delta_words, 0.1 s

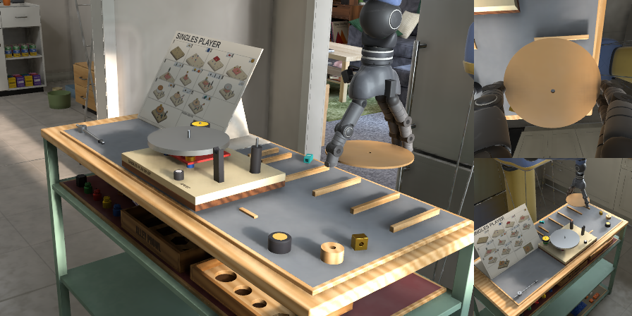R 277 366 1097, 2 100 0, 86 -2 52, 152, tips 0 -97 174, 15 95 176, -15 95 176. Base. Camera 500, 1 33 94, 100 -3 0

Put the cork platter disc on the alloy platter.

R left 43 up 7 away 19 tipaway 0t500508504i500493503m500495502 B500500500
